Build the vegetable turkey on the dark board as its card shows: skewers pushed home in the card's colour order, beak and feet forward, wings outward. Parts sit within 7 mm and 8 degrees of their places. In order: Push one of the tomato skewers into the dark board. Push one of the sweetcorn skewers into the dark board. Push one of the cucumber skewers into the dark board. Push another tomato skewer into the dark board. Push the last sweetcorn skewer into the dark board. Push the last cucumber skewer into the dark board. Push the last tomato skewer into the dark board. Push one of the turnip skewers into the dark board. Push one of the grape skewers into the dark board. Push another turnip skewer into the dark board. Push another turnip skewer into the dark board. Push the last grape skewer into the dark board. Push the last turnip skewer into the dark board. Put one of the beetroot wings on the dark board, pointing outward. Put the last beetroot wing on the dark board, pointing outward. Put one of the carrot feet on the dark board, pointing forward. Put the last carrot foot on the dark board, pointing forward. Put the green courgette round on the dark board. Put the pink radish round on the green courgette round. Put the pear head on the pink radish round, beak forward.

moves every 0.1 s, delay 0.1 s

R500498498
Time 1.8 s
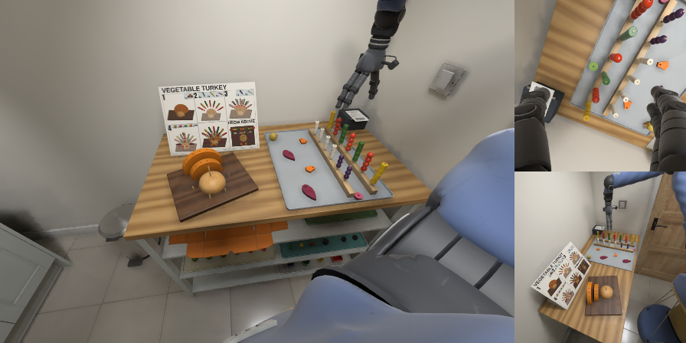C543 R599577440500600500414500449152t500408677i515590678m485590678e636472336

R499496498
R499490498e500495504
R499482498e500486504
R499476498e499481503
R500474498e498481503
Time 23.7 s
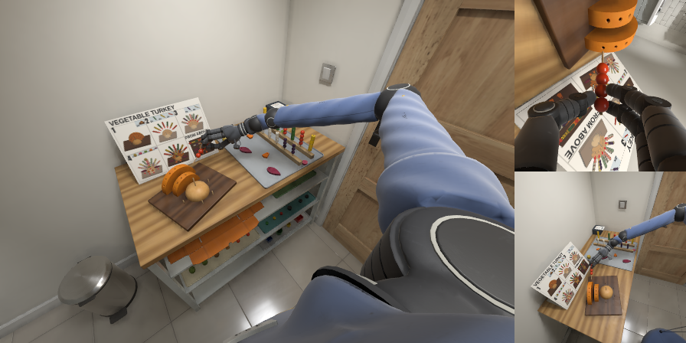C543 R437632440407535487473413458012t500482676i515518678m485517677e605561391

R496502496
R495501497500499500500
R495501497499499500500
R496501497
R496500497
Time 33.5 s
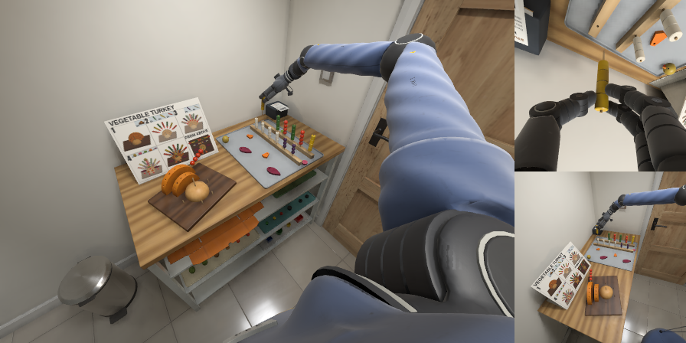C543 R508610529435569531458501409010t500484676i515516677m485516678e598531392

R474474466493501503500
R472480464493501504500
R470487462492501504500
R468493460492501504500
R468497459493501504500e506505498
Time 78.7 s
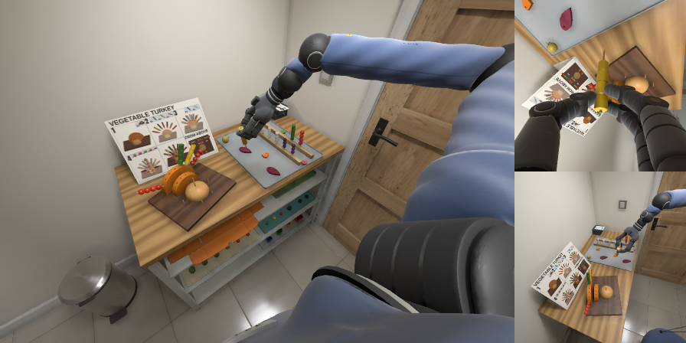C543 R482597416440578520504527404010t500483676i515515678m485517677e639531367

R452498476505501497500e458476527
R452498476505501497500e453476527
R452498476504501497500e450477526
R453498475504501497500e446476524
R453499475505501498500e441474520
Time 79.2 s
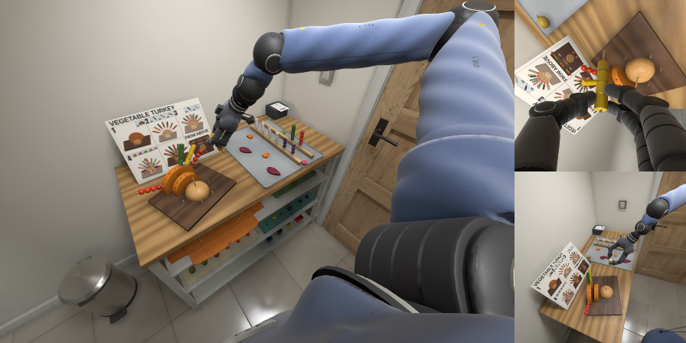C543 R456597403445579528504535406010t500483676i515515678m485517677e613516382

R453498476505501498500
R453498476505501497500
R453498476505502497500e430477512
R453498476505502497500e429476507
R454498476504501497500e430478502
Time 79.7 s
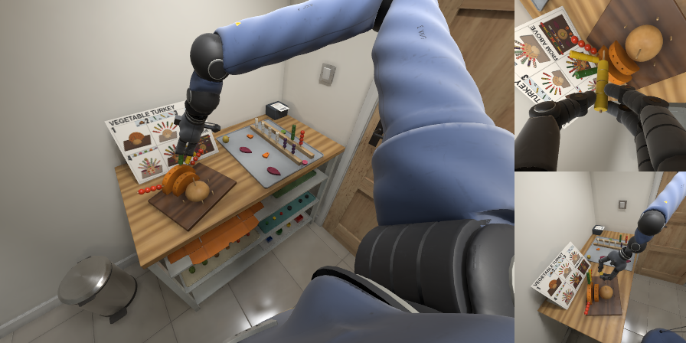C543 R430597391450579536503543410010t500483676i515515678m485517677e575501392

R454500476504501497500e430481498
R455503477505501497500e428485495
R456510478505501497500e428492493
R459517478505501497500e430499492
R463523480505501498500e433506491
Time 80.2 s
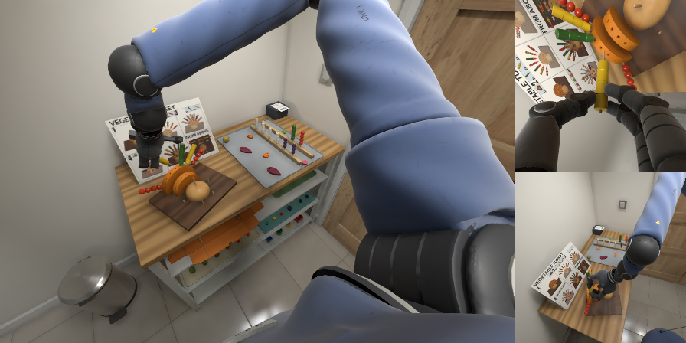C543 R405601380456579543504550414010t500483676i515515678m485517677e533490390

R467526484505501498500e441511492
R477525490504501498500e456514495
R487521495e473514498
R496514499
R501507501501500500500
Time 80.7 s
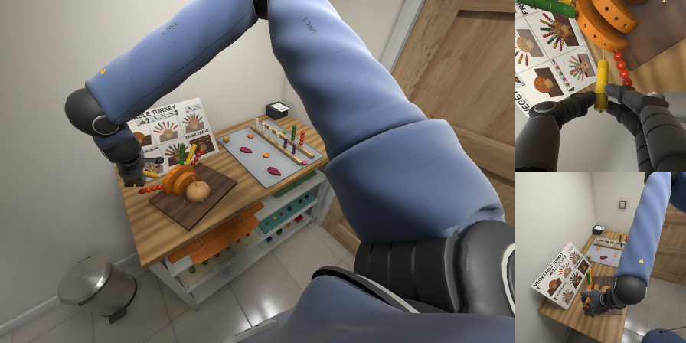C543 R392615374459577549504555417010t500483676i515515678m485517677e505494386

hold
hold
hold
hold
R500500499
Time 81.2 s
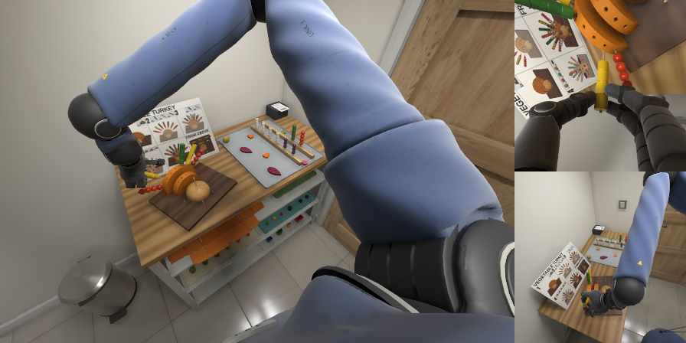C543 R392616375459577549504556417010t500483676i515515678m485517677e504496386

R501502500
R502503500
R502503500
R502503500500500499500
R500503500
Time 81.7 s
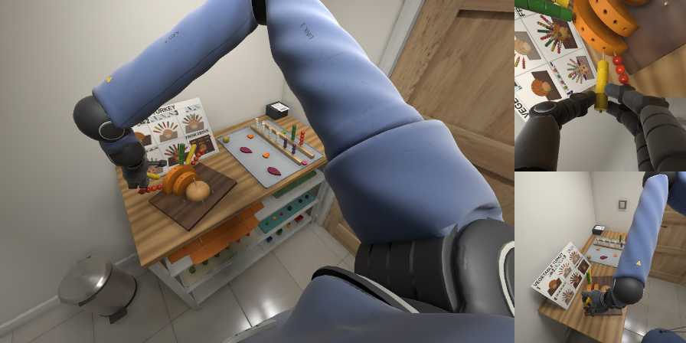C543 R393618376460577549505556417010t500483676i515515678m485517677e504497387

R499503501
R499503501
R499503501
R500502501
R501502501
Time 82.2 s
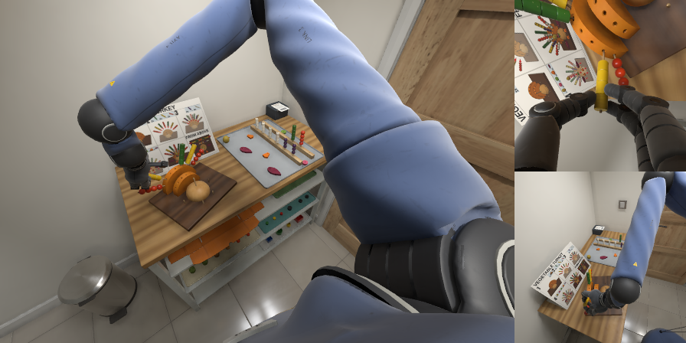C543 R393620377460577549505555417010t500483676i515515678m485517677e504499388

R502502501
R502503501
R502503502
R502503502
R502503501
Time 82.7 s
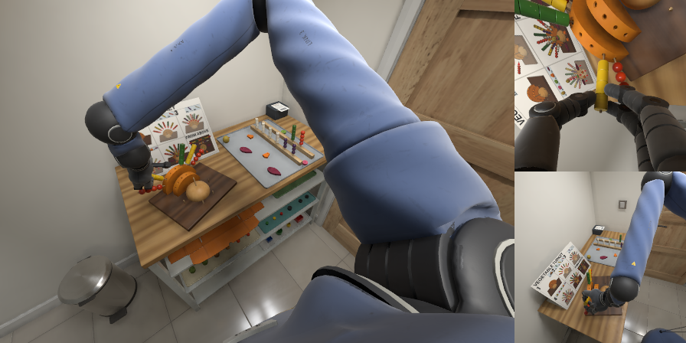C543 R394622379460577549505556417010t500483676i515515678m485517677e505500389

R502503501
R502503501
R502502502
R501502502
R501503501
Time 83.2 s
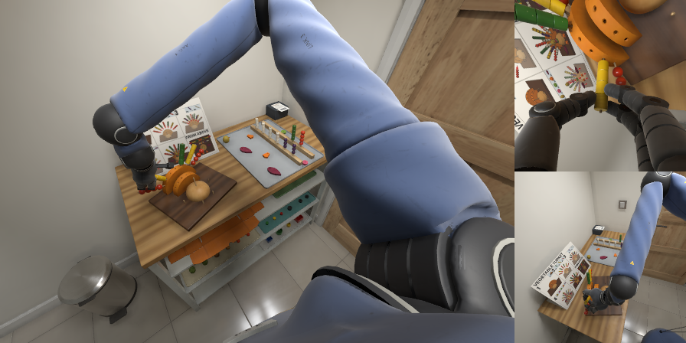C543 R396624380460577549505556417010t500483676i515515678m485517677e507502390

R500499498
hold
hold
hold
hold
hold
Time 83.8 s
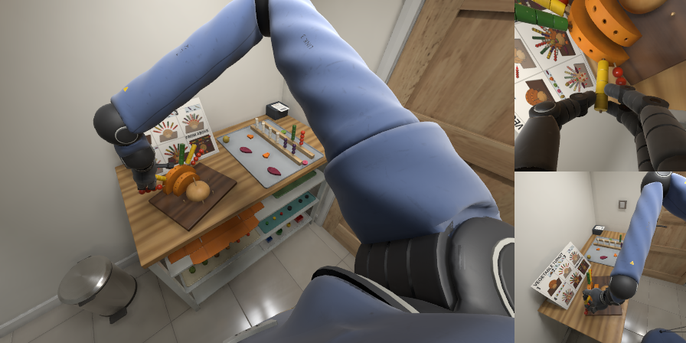C543 R396624380460577549505556417010t500483676i515515678m485517677e507503390

Rt500515494i500489496m500488495
Rt500504499i500497499m500497499
Rt500499500i500501500m500501500
Rt500498500i500502500m500502500
Rt500497500i500503500m500503500
Rt500495500i500506500m500505500
Rt500494500i500507500m500506500
Rm500504500
hold
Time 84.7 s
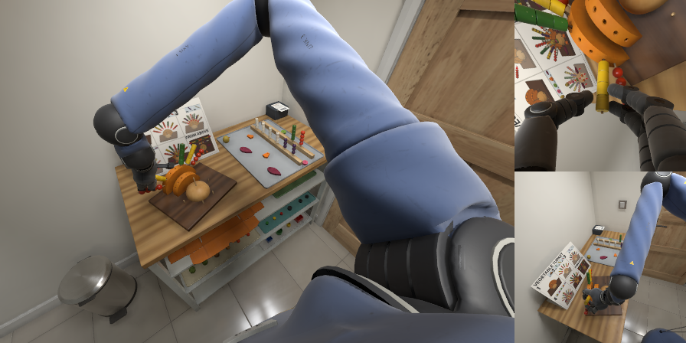C543 R396624380460577549505556417023t500477676i515522678m485523678e507503390

hold
R499497497
R499494495
R501490493
R506485493500500501500
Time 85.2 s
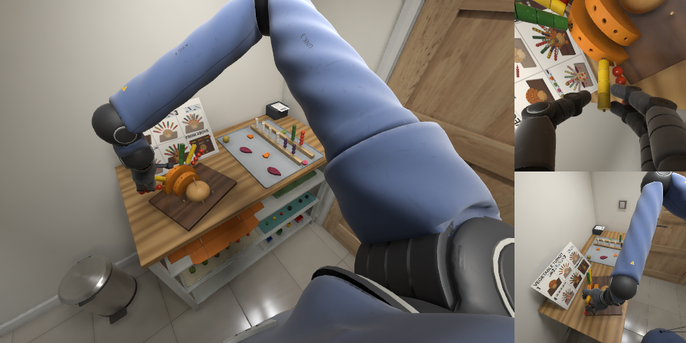C543 R395623380460577549505556417028t500474676i515524678m485525678e507502390

R514484497499501502500
R525488507498503502500
R534494516497504503500m500499500e547503512
R539498523497504504500e560508515
R543500526497504505500e567513514
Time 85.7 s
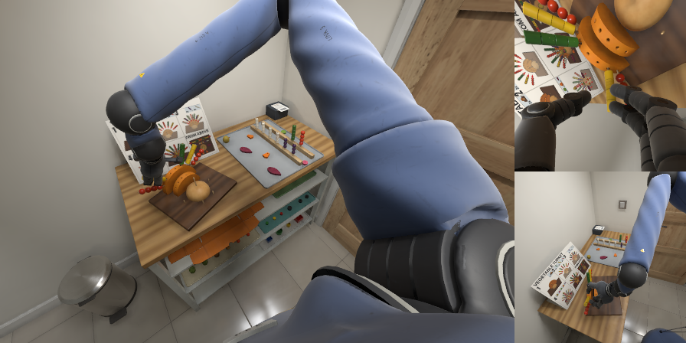C543 R406618382459577549500553415028t500474676i515524678m485525678e521499393

R544501527496505505500
R544500527496505504500
R543500527497504504500e574521504
R543500527497504505500e574522499
R544500527497505505500e575523495
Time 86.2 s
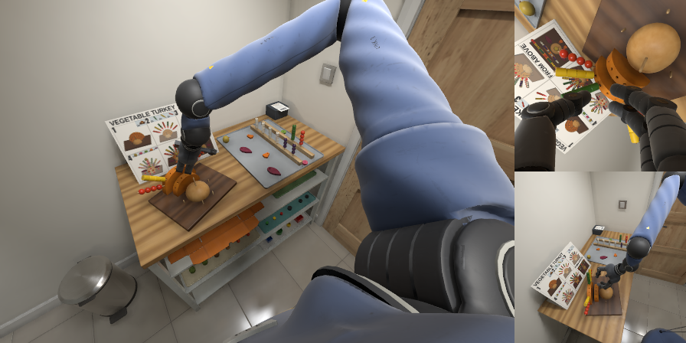C543 R430618398456576547488547413027t500474676i515524678m485524678e558507397

R544501527497505505500e574525491
R544501527496504505500e572525486
R544500527496504504500
R543499527497505505500
R544500527497505505500
